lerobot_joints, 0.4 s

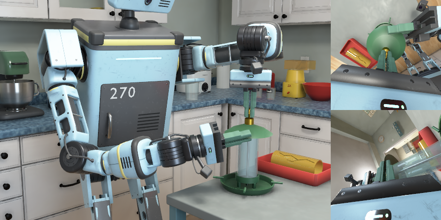R joints 44 2 -38 82 -74 24 -144, 551 118 166, 44 87 21, -31 37 -87, 5. L joints 114 31 -91 88 99 -94 -168, 513 159 221, 0 0 -100, -70 -71 0, 4. Torso joints 492. Base. Camera 1385 -596 422, -86 48 -17, 48 88 0
{"right_j1.pos": 44.2, "right_j2.pos": 2.0, "right_j3.pos": -37.9, "right_j4.pos": 82.1, "right_j5.pos": -73.5, "right_j6.pos": 24.0, "right_j7.pos": -143.6, "right_grip.pos": 4, "left_j1.pos": 114.4, "left_j2.pos": 31.2, "left_j3.pos": -91.3, "left_j4.pos": 87.7, "left_j5.pos": 99.1, "left_j6.pos": -94.5, "left_j7.pos": -167.6, "left_grip.pos": 4, "t1.pos": 492.0, "forward.pos": 0.0, "left.pos": 0.0, "turn_left.pos": 0.0}

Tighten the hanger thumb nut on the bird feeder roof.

{"right_j1.pos": 44.3, "right_j2.pos": 2.1, "right_j3.pos": -38.0, "right_j4.pos": 82.1, "right_j5.pos": -73.6, "right_j6.pos": 24.0, "right_j7.pos": -143.3, "right_grip.pos": 0, "left_j1.pos": 114.2, "left_j2.pos": 31.4, "left_j3.pos": -91.1, "left_j4.pos": 87.9, "left_j5.pos": 99.3, "left_j6.pos": -94.3, "left_j7.pos": -168.0, "left_grip.pos": 38, "t1.pos": 491.8, "forward.pos": 0.0, "left.pos": -0.1, "turn_left.pos": 0.0}
